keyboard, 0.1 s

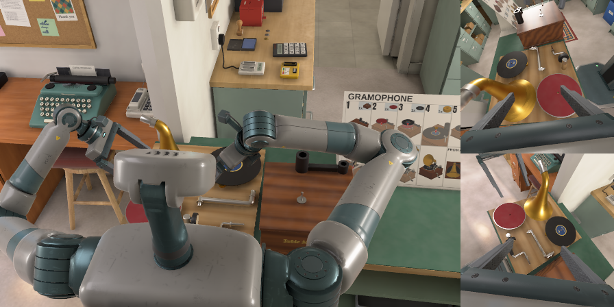R -53 849 900, -32 84 44, 72 -9 69, 125. L -328 926 1003, 64 77 4, -11 14 -98, 122. Base. Camera 1940, -4 66 75, 100 6 0

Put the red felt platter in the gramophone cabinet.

R> a17 f15 w1 k1 q3 l1 x3 L> a7 f9 s4 e2 j3
